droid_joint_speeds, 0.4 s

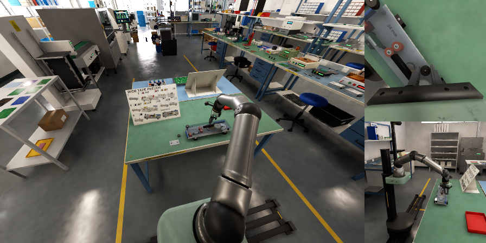R joints 40 64 29 62 -17 58 -78, 671 -252 873, 10 18 -98, 88 -48 0, 25. Torso joints 551. Base. Camera 13 132 1566, 70 -16 -70, -22 -98 0

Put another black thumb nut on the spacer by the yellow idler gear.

[0.00, 0.00, 0.00, 0.00, 0.00, 0.00, 0.00, 0.65, 0.000, 0.000, 0.000, 0.000]
